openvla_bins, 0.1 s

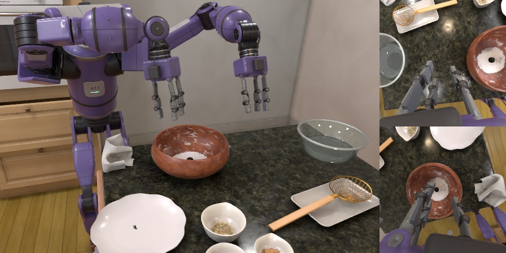R -66 -47 925, 13 95 29, -93 1 37, 50. L 223 -71 1014, 12 99 6, -94 14 -31, 40. Camera 1493, 2 -90 -44

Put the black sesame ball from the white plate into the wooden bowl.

done
